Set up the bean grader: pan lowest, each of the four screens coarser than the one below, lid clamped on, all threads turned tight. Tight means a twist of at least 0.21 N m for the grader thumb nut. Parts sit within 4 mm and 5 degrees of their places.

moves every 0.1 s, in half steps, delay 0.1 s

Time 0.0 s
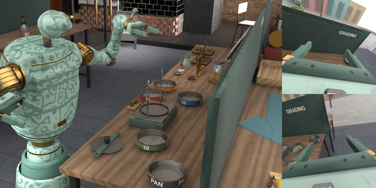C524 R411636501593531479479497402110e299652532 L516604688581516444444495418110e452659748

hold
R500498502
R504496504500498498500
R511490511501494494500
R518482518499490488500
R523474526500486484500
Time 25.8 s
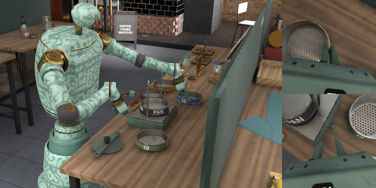C524 R489713641548586518531503405038e424667571 L578712717549587488477500403007e501670776

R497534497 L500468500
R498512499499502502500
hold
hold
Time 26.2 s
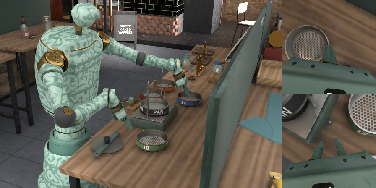C524 R488719640547587516529502404038e420671571 L578706717549587489477500403000e503667776

hold
L500498500500500500538
hold
hold
hold
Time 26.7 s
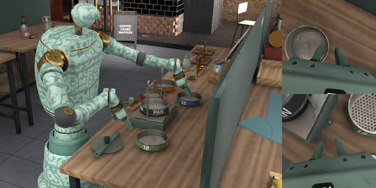C524 R488719640547587516529502404038e420671571 L578706717548587489477500403038e503667776

L489506501
L472520503
L472532503
L489538501
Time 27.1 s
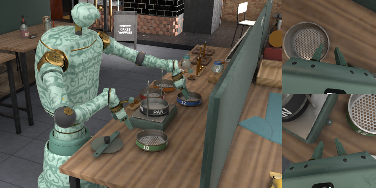C524 R488719640547587516529502404038e420671571 L575709717549587489477500403038e502668777

L507538498
L514536495
L511526497
L506510500
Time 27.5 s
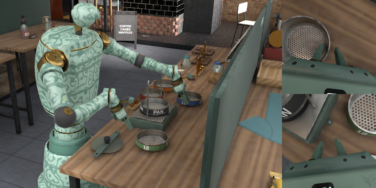C524 R488719640547587516529502404038e420671571 L576717716548587489477500403038e500671776

hold
L500498500
L498498499500500500462
hold
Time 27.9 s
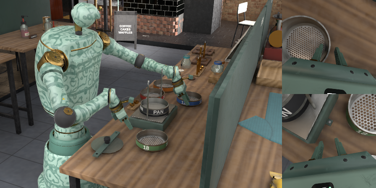C524 R488719640547587516529502404038e420671571 L577718716548587489477500403037e501671776

L500498500
hold
L500486500
L500464500
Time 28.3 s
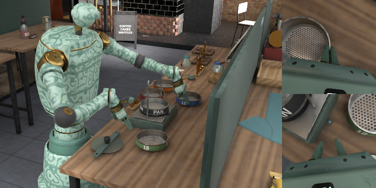C524 R488719640547587516529502404038e420671571 L577718716548587488477499403005e501671776

L500446500501500498500
L498442501
L499456502
L499478502
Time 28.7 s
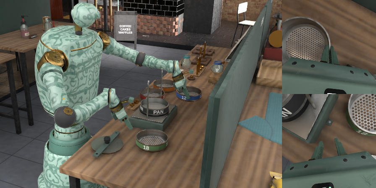C524 R488719640547587516529502404038e420671571 L577707716549586488477500403004e502668777

hold
hold
R498496499 L500494500
R498486499e500484500 L500484500e501486498
R498474499e498466499 L498470499e496470499
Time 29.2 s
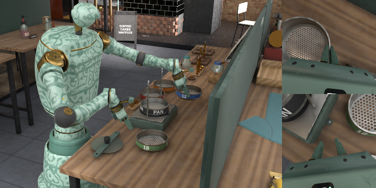C524 R488719640547587516529502404038e420671571 L577706716549587488477499403004e502667777

R498462501e497450503 L498458501e494456498
R498452501e497444503 L496450501502500499500e495450496
R500444500e498438501 L498442499e497446497
R500448500501500498500e498442501 L498448499e495450496
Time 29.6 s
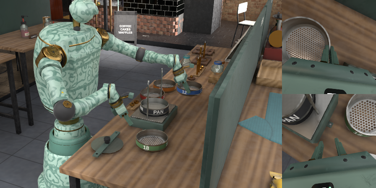C524 R488711640547587516529502404038e420661572 L576698716549586488477500403004e502659776

R498456499e495448503 L499454502e495454496
R498462501e495454505 L499460502e493458496
R500460500e495452505 L500458500501500498500e493456496
R499456502e496450505 L498456499e493454496
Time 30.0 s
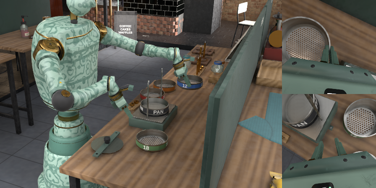C524 R488701640548586516529502404038e419650572 L577688717549586489477500403004e501649776

R498454499e496448505 L498454499e493454496
R498458499e495452505 L498456499e493454494
R498460499e495452505 L498458501e493454494
R498456501e496450505 L498456501e495454496
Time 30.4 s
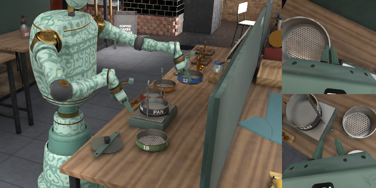C524 R488692639548586516529502404038e418639573 L577679716549586488477500403004e499639774

R500456500e499450504 L499456502e495454495
R500460500e498452506 L500458500e496456493
R500458500e496452505 L498458499e496456493
R498456499e497450503 L498458501502500501500e495454495
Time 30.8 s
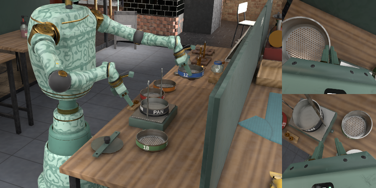C524 R489684640548586516529502404038e417629574 L577671716549586488477500403004e498630774

R498460499e499450504 L498458501e495456495
R498468499e498456506 L500466500e496460493
R500478500e498464506 L500478500e494466492
R498490499499500502500 L498490499
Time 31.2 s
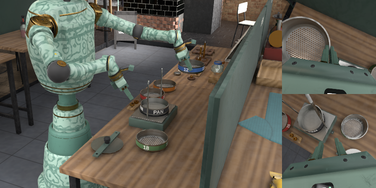C524 R489676640548586516529502404038e417619575 L577663716549586489477500403004e497621772

hold
hold
hold
hold
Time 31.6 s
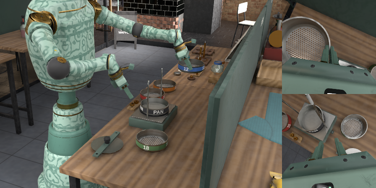C524 R488675640547587516529502404038e417616575 L576663716549586489477500403004e497619772

L493478490500504500500
L482464474500508500500
L463476446502518501500
L445500420502526501500
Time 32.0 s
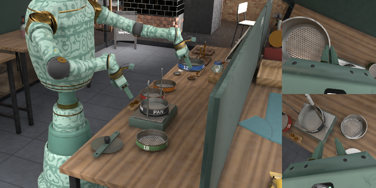C524 R488675640547587516529502404038e417616575 L575659714549586487475500403004e497618772

L437514406500530500500
L434518403500532500500
R499498502 L433520407500532500500
L432522408500532500500
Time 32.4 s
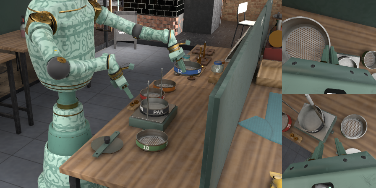C524 R488675639547587516529502404038e417616575 L563661696545587478456500410004e497621767

L432520408500532500500
L430520410500530500500
L425518413500528500500
L421520418500528500500
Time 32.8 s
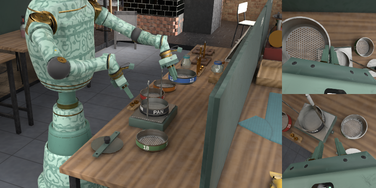C524 R488675640547587516529502404038e417616575 L549666676538587468436500423004e496625759

L415520426500526500500
L409524439500522500500
L403530461501516498500
L399540482500510500500
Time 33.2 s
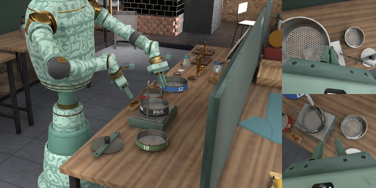C524 R488675640547587516529502404038e417616575 L531671661532587462423500436004e494629751

L401546504500506500500e468544518
L412548517
L441548517
L470544510
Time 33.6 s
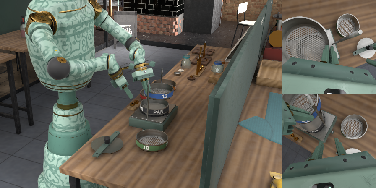C524 R488675640547587516529502404038e417617575 L511681660530587460420500440004e488638754

L489528503
hold
hold
hold
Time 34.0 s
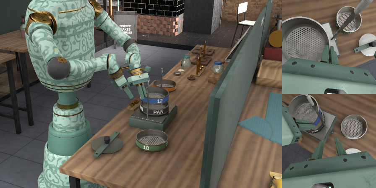C524 R488675640547587516529502404038e417616575 L508687661530587460420500440004e486641755

hold
hold
hold
L499496502
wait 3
L501512498
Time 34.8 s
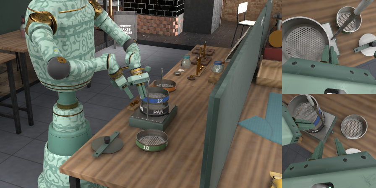C524 R488675640547587516529502404038e417616575 L508687661530587460420500440004e486640755

L502526499
L502528499
L500522500
L498518501
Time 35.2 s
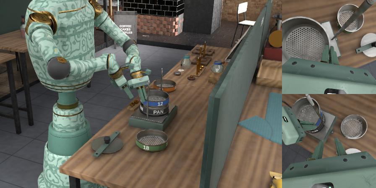C524 R488675640547587516529502404038e417616575 L508691661530587460420499440004e485642755

L498516501
L499510502
hold
hold
L500502500500500500528
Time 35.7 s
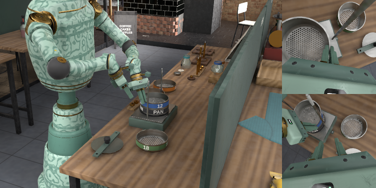C524 R488674640547587516529502404038e417616575 L508694661530587460420499440005e484642755

hold
hold
hold
L499486502
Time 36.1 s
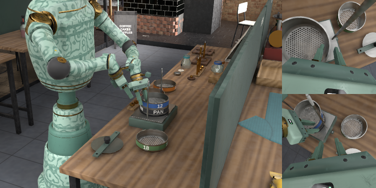C524 R488675640547587516529502404038e417616575 L508695661529587460420499440033e484642754

L499462502
L500444515500496500500
L501436535500490500500
L499450564500482500500
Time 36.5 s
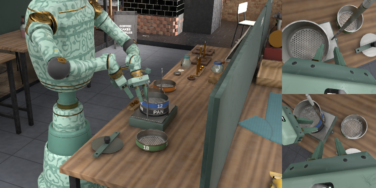C524 R488675640547587516529502404038e417616575 L508688662530587460421499439033e486641756

L499478593500474500500e486496573
L497502609500470500503e474500586
L499512614500468500500e469496589
L500520612502468501500
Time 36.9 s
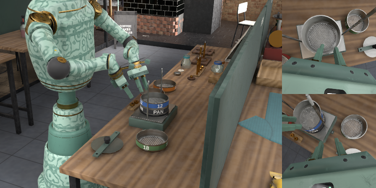C524 R488674640547587516529502404038e417616575 L508682679536586465432499427035e484639770

L503528609502468501500
L504536607500468500500
L504542605500470500500
L502546604502470501503
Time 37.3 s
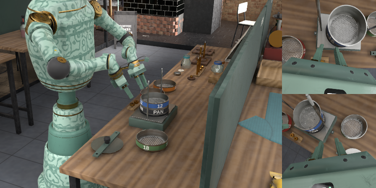C524 R488675640547587516529502404038e417616575 L509687702543587475450499413036e477636787

L500546604502470501500
L504548597500472500500
L512556584500476500500
L517556557502482501500
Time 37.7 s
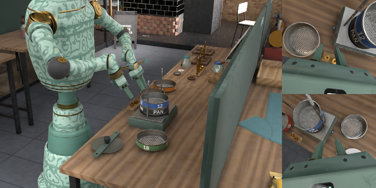C524 R488674640547587516529502404038e417616575 L509697723547587484470499405039e470631800

L520550524
L518534503
L509516498
hold
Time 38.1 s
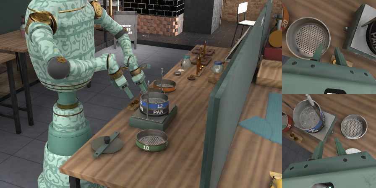C524 R488675640547587516529502404038e417616575 L513708730548587489478500403039e468632801

hold
hold
hold
L507512498
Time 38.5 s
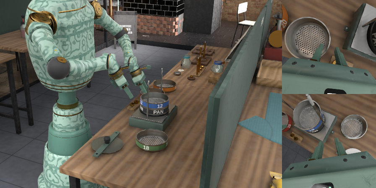C524 R488674640547587516529502404038e417616575 L514708730548587489477500403039e468632800

L514524495499500498500
L518532495
L518532495
L518530497
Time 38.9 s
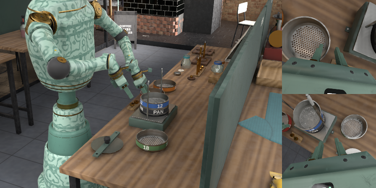C524 R488674640547587516529502404038e417616575 L516713729549586489477500403039e468634798

L514524495
L507514498
L502506499
L500500500
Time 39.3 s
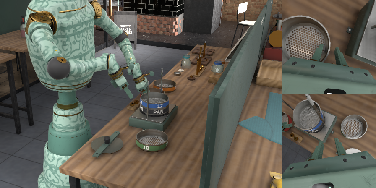C524 R488674640547587516529502404038e417616575 L519718729549586488477500403039e469637795

L500498500500500500461
hold
hold
hold
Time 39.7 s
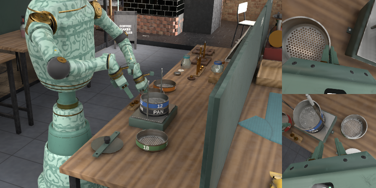C524 R488674640547587516529502404038e417616575 L519718729549586488477500403004e469637795

L498496501
L498476501
L500454500
L501444498
L500448500
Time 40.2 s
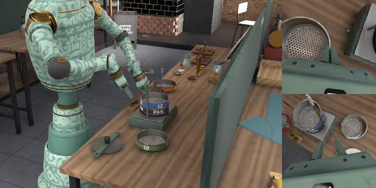C524 R488674640547587516529502404038e417616575 L519713729549586488478499403004e470635797

L500468500
hold
L500498500
hold
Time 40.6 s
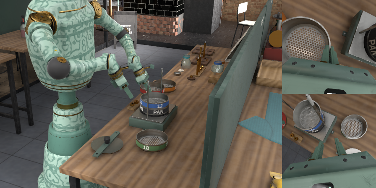C524 R488675640547587516529502404038e417616575 L519707729549586488477499403004e470632799

L500494500
L499472498502500499500
L498446491
L494420476
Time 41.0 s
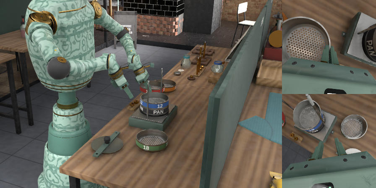C524 R488674640547587516529502404038e417616575 L519703728549586488477500403004e471631799

L494402463500502500500
L490394454
L491394452500504500500
L488396447
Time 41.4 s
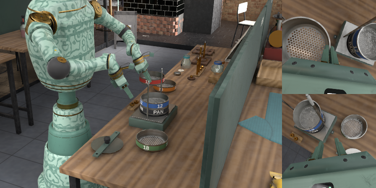C524 R488674640547587516529502404038e417616575 L517683721549586488477500403004e475628798

L486396446501504498500
L483396443501506498500
L479398440500506500500
L473406432500508500500
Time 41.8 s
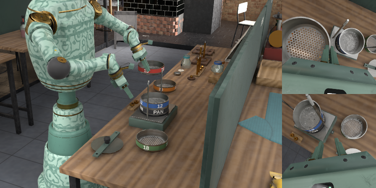C524 R488675640547587516529502404038e417616575 L514662710549586486473500404004e483628790

L466416426500510500500
L459434414502514501500
L452456404502516501500
L452484395500520500500
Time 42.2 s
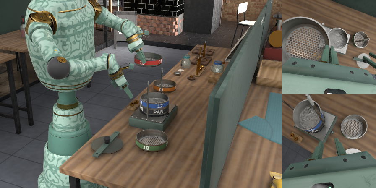C524 R488674640547587516529502404038e417616575 L507647694547587483466500406004e494624772

L459510393500522500500e499528400
L470536398500524500500e474558416
L487556405501526498500e461566437
L511576424499528498500e462558473
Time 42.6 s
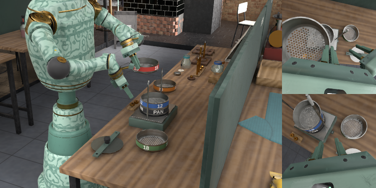C524 R488675640547587516529502404038e417616575 L499650672544587476451500413004e495628751

L534586443498528499500e471540500
L549590464500526500500
L552588477501522498500
L536576489501514498500
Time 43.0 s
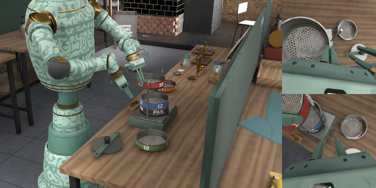C524 R488674640547587516529502404038e417616575 L507668660538587468435500424004e489637748

L519558497501506498500
L506532500501502498500
hold
hold
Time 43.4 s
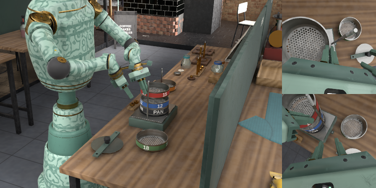C524 R488674640547587516529502404038e417616575 L510679659537587466432500427004e487639749

hold
L501512502
L499524502
L499526502
L498520501
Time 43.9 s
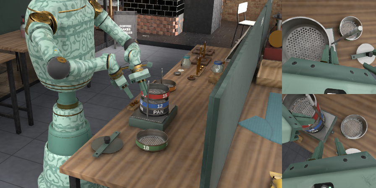C524 R488675640547587516529502404038e417616575 L511681659537587466432500427004e487639750

L500516500
L498514499
L499510502
hold
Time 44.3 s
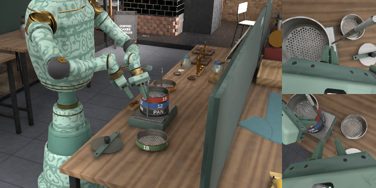C524 R488674640547587516529502404038e417616575 L511685659537587466432500427004e486641750

hold
L499504502500500500528
hold
hold
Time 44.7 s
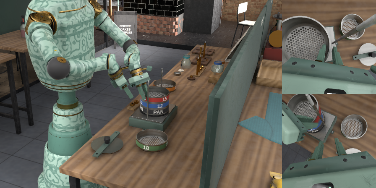C524 R488675640547587516529502404038e417616575 L511686659536587466432500427032e486641750

hold
R505510495500502500500 L500484500
R518528486500504500500 L500460500
R531550478500508500500 L506442516500496500500
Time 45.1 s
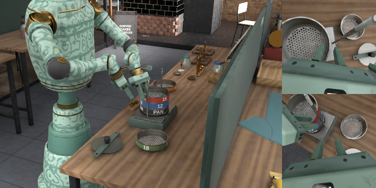C524 R489676639547587516528502404038e417617575 L511684659537587466432500427032e486640750

R544568469499512498500 L512440545500490500500
R549580464499514498500 L520454578500484500500e504490559
R552584461498516499500 L526476601500478500500
R552584463498516499500 L529498612500474500500
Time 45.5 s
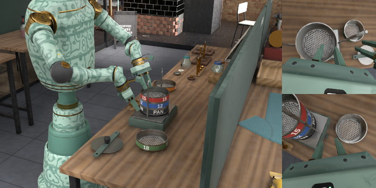C524 R499691632549587511520501402038e419622579 L514673670540586469438500422032e488637757

R552582469499512498500 L531508614500474500500
R545574479499508498500 L531512614500474500503
R534556491 L531514612500474500500
R521536500 L531522612502474501500
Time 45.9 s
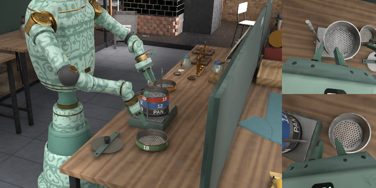C524 R509707627550587507513501401038e424629588 L520675694545586476454499411035e486634776

L532528610502474501500
L533534607502474501500
L533540605500476500500
L534544603500476500503
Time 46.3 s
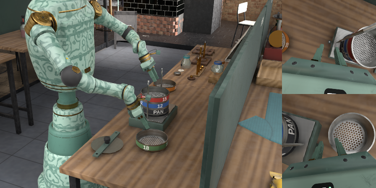C524 R511710627550586507513500401038e426631592 L527681716548586485471500404035e480628792

L532550602500476500500
L530552600500478500500
L531552598500478500500
L530550600502478501500
